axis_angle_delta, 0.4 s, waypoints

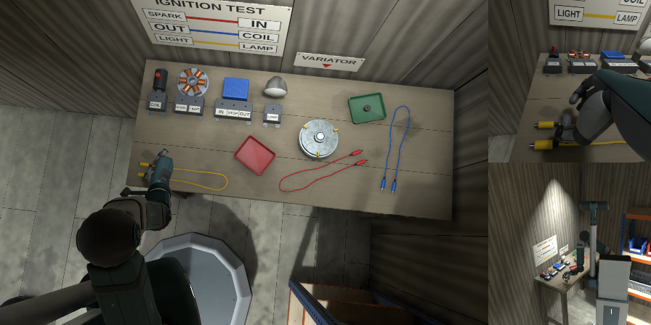R 101 487 47, -40 43 -81, 73 69 0, 12, tips 17 27 106, 17 66 108, 6 44 74. Base. Camera 330 216 1222, 4 17 -98, 97 -25 -1

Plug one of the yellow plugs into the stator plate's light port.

position: -0.4 -0.3 -1.8; rotation: 0.60 0.69 -0.41 1.2; gripper: 1.3; thumb: 0.0 0.0 0.0; index: 0.0 0.1 0.0; middle: 0.0 0.0 0.1
base: 0.0 0.0 0.0
